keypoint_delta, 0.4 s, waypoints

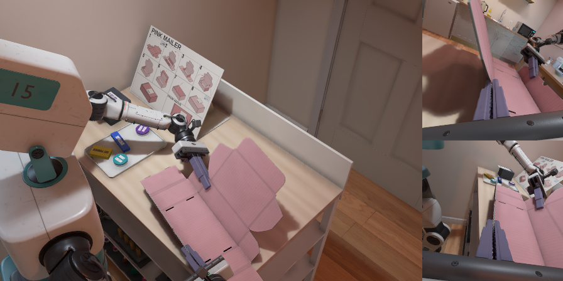R -70 1202 730, -44 36 82, 83 -19 53, 3. L -9 1199 979, 43 27 -86, -64 -58 -50, 3. Base. Camera 1274, 0 71 70, 100 0 0

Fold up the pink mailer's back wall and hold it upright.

R489512502480529478544504520 L462524483524500511525475509 B500500500
